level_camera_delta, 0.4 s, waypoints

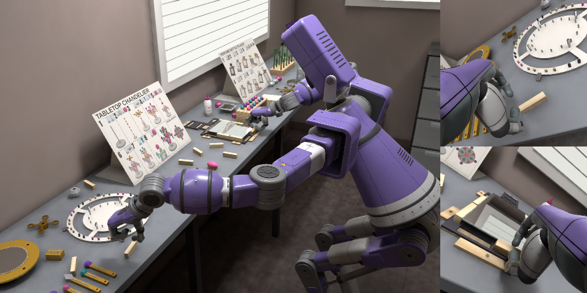R 131 802 1778, -27 95 13, -83 -30 47, 2, tips 18 34 106, 19 57 108, 6 45 64, -10 42 58. L -281 768 956, 0 100 0, 96 0 -28, 11, tips 18 -28 106, 18 -65 108, 7 -43 74, -10 -40 66. Base. Camera 827, -1 45 89, 100 3 0

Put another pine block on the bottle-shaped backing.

R500502500493500502499t500504498i500496498m500500500r500499501 L500499501500500500501t500501500i500499500m500500500r500500500 B500500500
